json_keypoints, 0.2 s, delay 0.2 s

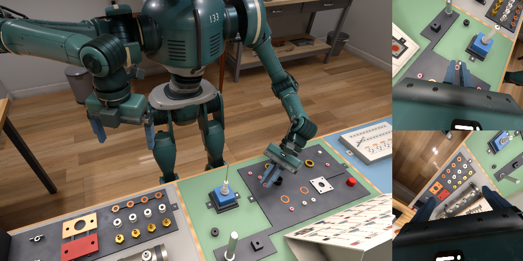R 399 -273 1142, 0 -1 -100, 50 86 -1, 110. L 475 116 884, 26 -65 -71, -93 -36 -1, 12. Base. Camera 829 -256 1539, -69 25 -68, 34 94 0
{"right": {"points": [398.6, -271.7, 1261.8, 366.2, -329.5, 1142.5, 431.7, -217.2, 1141.2]}, "left": {"points": [443.9, 194.3, 969.3, 460.1, 110.1, 883.9, 489.8, 121.4, 884.3]}, "base": [0.0, 0.0, 0.000]}

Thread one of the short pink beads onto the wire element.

{"right": {"points": [398.4, -271.5, 1261.9, 366.1, -329.3, 1142.6, 431.6, -217.0, 1141.3]}, "left": {"points": [443.7, 161.0, 1055.9, 443.6, 75.1, 971.1, 470.2, 79.0, 971.3]}, "base": [0.0, 0.2, 0.000]}
